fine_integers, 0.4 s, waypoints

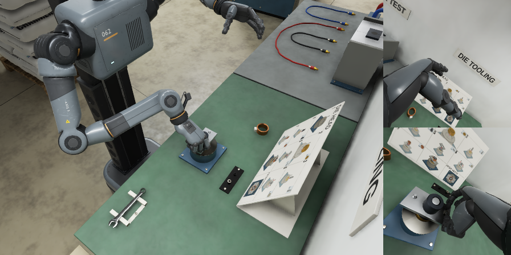R 481 -45 92, 1 0 -100, 100 -6 1, 4, tips 17 32 108, 25 62 109, 6 43 70, -13 40 62. L 467 227 445, 61 -75 -27, -78 -62 -3, 96, tips 17 13 122, 29 -106 123, 6 -107 125, -18 -107 121. Base. Camera 871 -518 918, -43 49 -76, 78 63 -3
48091,-4532,9244,22754,21513,99,438,1679,3161,10772,2529,6158,10859,560,4341,6971,-1319,4011,6205,46704,22703,44523,19391,-9673,15000,9600,1685,1265,12195,2906,-10596,12350,560,-10688,12460,-1800,-10703,12098,0,0,0

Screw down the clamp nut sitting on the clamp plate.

48266,-4289,9189,15195,27380,140,0,1912,4579,10099,2420,4969,10239,560,4321,7184,-1312,4043,6365,46776,22863,44473,19393,-9653,14999,9600,1683,1261,12197,2905,-10594,12350,560,-10686,12460,-1800,-10705,12098,4,-2,-1
